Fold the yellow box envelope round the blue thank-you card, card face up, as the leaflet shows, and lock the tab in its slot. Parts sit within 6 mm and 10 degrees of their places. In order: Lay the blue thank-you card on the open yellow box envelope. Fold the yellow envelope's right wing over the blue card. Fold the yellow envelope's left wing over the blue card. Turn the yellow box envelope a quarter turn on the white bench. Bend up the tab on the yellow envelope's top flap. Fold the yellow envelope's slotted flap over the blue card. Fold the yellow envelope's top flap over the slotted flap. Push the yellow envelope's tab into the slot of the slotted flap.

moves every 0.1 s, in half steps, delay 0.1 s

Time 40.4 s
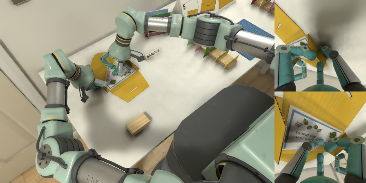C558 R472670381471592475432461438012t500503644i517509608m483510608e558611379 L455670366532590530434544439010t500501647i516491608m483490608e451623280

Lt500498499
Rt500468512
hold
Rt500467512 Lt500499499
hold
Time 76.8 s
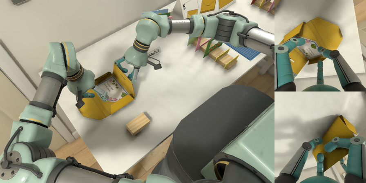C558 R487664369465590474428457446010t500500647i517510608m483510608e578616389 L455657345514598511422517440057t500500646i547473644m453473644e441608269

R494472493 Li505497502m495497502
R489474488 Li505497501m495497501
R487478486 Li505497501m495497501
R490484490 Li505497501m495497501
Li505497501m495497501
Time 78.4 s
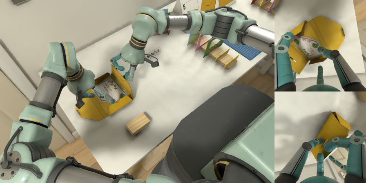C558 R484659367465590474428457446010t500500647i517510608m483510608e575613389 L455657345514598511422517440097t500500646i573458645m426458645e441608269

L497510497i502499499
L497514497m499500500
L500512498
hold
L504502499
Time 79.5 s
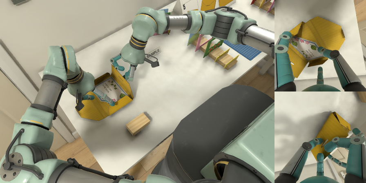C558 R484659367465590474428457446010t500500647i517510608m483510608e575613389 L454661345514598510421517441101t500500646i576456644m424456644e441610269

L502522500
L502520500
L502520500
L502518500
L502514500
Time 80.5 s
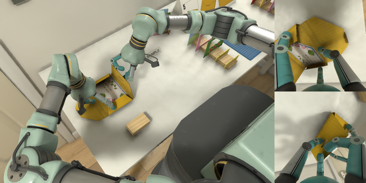C558 R484659367465590474428457446010t500500647i517510608m483510608e575613389 L454668345514598511421518441102t500500646i576456644m423456644e442614269

Li499501501m503501501
hold
Li497502501m502501500
hold
hold
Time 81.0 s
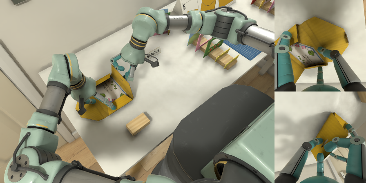C558 R484659367465590474428457446010t500500647i517510608m483510608e575613389 L454668345514598511421518441100t500500646i576456644m425456644e442614269

hold
hold
R497496497
R492496493
R487496488
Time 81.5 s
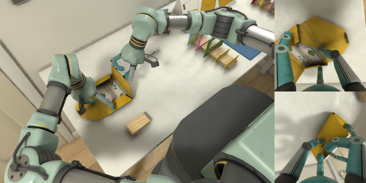C558 R484659367465590474428457446010t500500647i517510608m483510608e574613388 L454668345514598510421517441099t500500646i575457645m426456644e442614269

R485498485 Li502499499m498500500
R482502481 Li503498498m499501501
R479508480 Li504498498m500502502
R480512482 Lm501502502
R482516483 Li500500501m501501501
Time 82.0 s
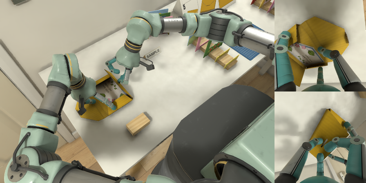C558 R479660363466590474428457446010t500500647i517510608m483510608e569614386 L454668345514598511421518441103t500500646i579455643m423457645e442614269

R485520485 Li498501501m501500500
R489522488 Lm499498498
R494524493 Li498501501m496495496
R499522496t500498501 Lm499498498
R504518499498500502500 Lm501500500
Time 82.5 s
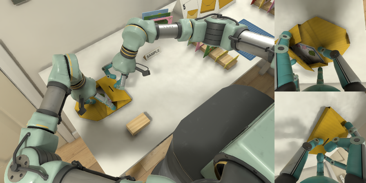C558 R476665361465590474428457446011t500502645i517510608m483510608e567617383 L454668345514598510421517441104t500500646i577456644m422454642e442614269

R506510501497500505500t500496502 Lm502502501
R507504505 Lm501501501
R507502505497500505500t500495503
Rt500494503
hold
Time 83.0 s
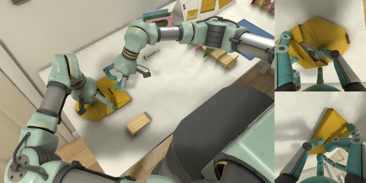C558 R477667362463588472430453446012t500503645i517510608m483510608e569619383 L454668345514598510421517441102t500500646i576456644m424456644e442614269

R504500501t500493504
Rt500493504
Rt500492504
L502496500
Rt500491504 L502488500503500495500
Rt500491505 L500478500508500490500
Rt500491505 L505472505515500483500
Rt500490505 L511474512519500475500
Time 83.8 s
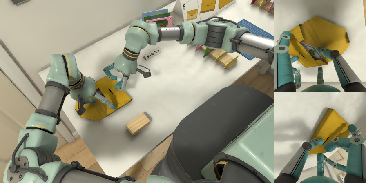C558 R477667362462588472430453446011t500502646i517510608m483510608e569619383 L454666345518598513422522441102t500500646i576456644m424456644e442614267

L519484523524500468500
Rt500490505 L520494526524500468500
Rt500490505 L516500519518500478500
hold
Rt500489505
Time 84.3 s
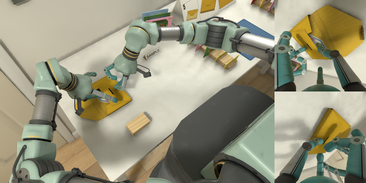C558 R477667362462588472430453446011t500501646i517510608m483510608e569619383 L458664350537589527429546446102t500500646i576456644m424456644e443620264

hold
hold
hold
Rt500489505 Lt500498499i469518500m531518501
Lt500500501i446531480m554532480
Li448530466m552530466
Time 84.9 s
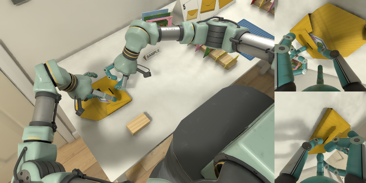C558 R477667362462588472430453446010t500501646i517510608m483510608e569619383 L458664350537588528429547447054t500499646i545474644m455474644e443620264

Lt500498499i472516468
Lt500498498
Rt500489506 Lt500501500
Lt500502501i499501495m501501495
Lt500502501
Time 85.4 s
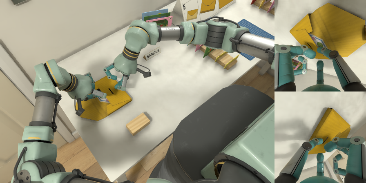C558 R477666362462588472430453446010t500500647i517510608m483510608e569619383 L458664350537588528429547447011t500500647i517490612m483490611e443620264

hold
Rt500488505
hold
hold
Rt500489504 L511508502
L515520501
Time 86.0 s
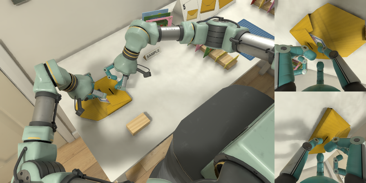C558 R477666362462588472430453446010t500500647i517510608m483510608e569619383 L458664350537588528429547447010t500500647i517491609m483490608e444620264

L515526501
L510522500
L506514499
L502508498
L498504498
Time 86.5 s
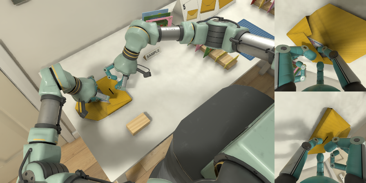C558 R477666362462588472430453446010t500500647i517510608m483510608e569619383 L460669350537588528429547447011t500499646i517491609m483490608e445623264

L496502501
L494500501
L492500502t500504502
L491510498
Rt500490505 L493518495t500505503
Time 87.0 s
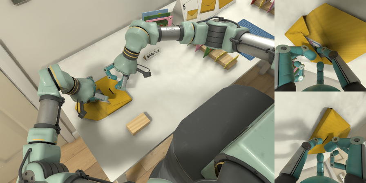C558 R477666362462588472430453446010t500500647i517510608m483510608e569619383 L458669350537588528429547447012t500497645i517491609m483490608e445623264

R506506501 L497518495
R507510503 Lt500509505
R509510504 Lt500510506
R511510506 L502510500
R514508507 Lt500512507
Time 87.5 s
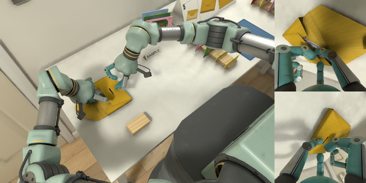C558 R477667362462588472430453446011t500501646i517510608m483510608e570619383 L458671350538588529429547447015t500492642i517491609m483490608e445623263

R514508507 Lt500513508
R514506507 Lt500514508
R512506508t500487506 Lt500515509
Lt500517509
Rt500486506 Lt500518510
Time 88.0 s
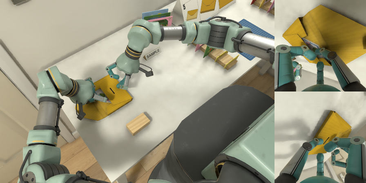C558 R479667363462588472430453446011t500502646i517510608m483510608e571620384 L458670350538588529429547447015t500492642i517491609m483490608e445623263

R507506503500502498500 Lt500519510
Rt500485507 Lt500520510
Lt500521510
Rt500485507 Lt500522511
R505508503t500485507 Lt500523511
Lt500524511
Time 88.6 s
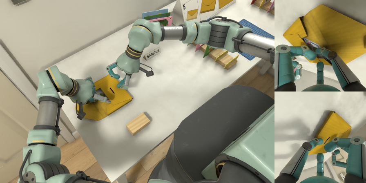C558 R479667363462588472430452447011t500501646i517510608m483510608e572620384 L458670350538588529430548447014t500494643i517491609m483490608e445623264

R505508505t500484507 Lt500525511
R502504502 Lt500526511
R498500500 Lt500527511
R495498497 Lt500528511
R493496495t500485506 Lt500529511
R491498494 Lt500530511
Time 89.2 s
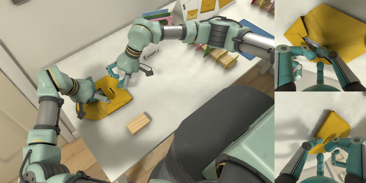C558 R478666363462588472430453447012t500498648i517510608m483510608e570619384 L458670350538588529429548448012t500496644i517491609m483490608e445623264

R490500492t500489505 Lt500530511
R491506494 Lt500530511
R495510495t500492503 Lt500530511
R498512498t500494503 Lt500530511
R500514500t500495502 L499514496t500531511
